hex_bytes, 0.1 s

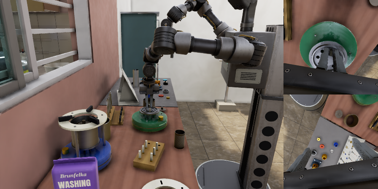R 162 190 1389, 0 100 0, -80 0 -60, 110. L 43 431 1111, 1 100 0, 100 -1 7, 14. Base. Camera 542, 0 31 95, 100 0 0

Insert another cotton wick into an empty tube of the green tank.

8008008008008008000007EE803788800800800D21800800800
